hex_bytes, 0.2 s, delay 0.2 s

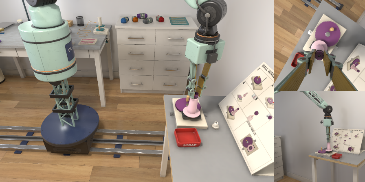R 261 501 708, 0 100 0, 93 0 36, 28. Camera 1457, 0 58 82, 100 0 0

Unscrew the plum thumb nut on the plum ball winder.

801802800801807795C88
